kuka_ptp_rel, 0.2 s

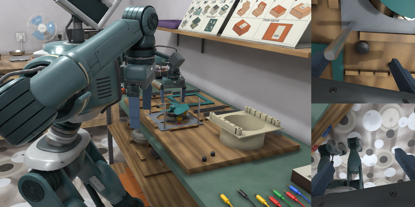R joints 113 68 -75 127 -60 112 -115, 299 -268 1099, 0 0 -100, 0 -100 0, 110. L joints 103 107 -108 112 -96 86 -62, 281 522 873, 0 1 -100, -93 -37 0, 101. Torso joints 353. Base. Camera 441 -858 1333, -17 93 -33, 98 18 1

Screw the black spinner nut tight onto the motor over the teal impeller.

L: PTP_REL {A1 -0.38, A2 -0.30, A3 -0.50, A4 -0.06, A5 -0.16, A6 -0.89, A7 -0.97}
L: GRIP(61.4)
